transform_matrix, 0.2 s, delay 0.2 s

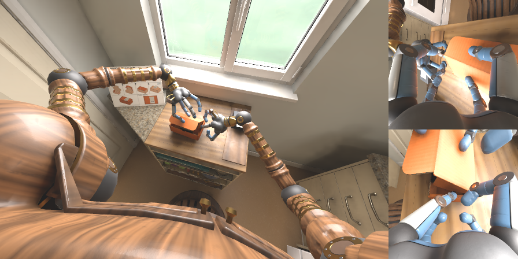R 591 112 87, 4 75 -66, 68 -51 -53, 16, tips 0 -1 179, 34 0 132, 0 35 132, -35 0 132. L 589 194 185, -34 -64 -69, -77 61 -18, 104, tips 0 62 179, 62 0 179, 0 -62 179, -62 1 179. Base. Camera 101 23 816, 52 16 -84, 30 -96 0
right matrix: 0.733 0.679 0.044 0.591 0.423 -0.506 0.752 0.112 0.533 -0.533 -0.658 0.087; gripper: 0.016; thumb: 0.000 -0.001 0.179; index: 0.034 0.000 0.132; middle: 0.000 0.035 0.132; ring: -0.035 0.000 0.132
left matrix: -0.538 -0.774 -0.335 0.589 -0.475 0.606 -0.638 0.194 0.697 -0.184 -0.694 0.185; gripper: 0.104; thumb: 0.000 0.062 0.179; index: 0.062 0.000 0.179; middle: 0.000 -0.062 0.179; ring: -0.062 0.001 0.179
base: 0.000 0.000 0.000

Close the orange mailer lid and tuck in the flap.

right matrix: 0.733 0.678 0.044 0.592 0.432 -0.515 0.741 0.110 0.525 -0.524 -0.671 0.079; gripper: 0.001; thumb: 0.000 0.011 0.172; index: 0.035 0.000 0.133; ring: -0.035 0.000 0.133
left matrix: -0.635 -0.738 -0.231 0.586 -0.465 0.603 -0.648 0.195 0.617 -0.303 -0.726 0.176; gripper: 0.103; thumb: 0.000 0.061 0.179; ring: -0.063 0.000 0.179
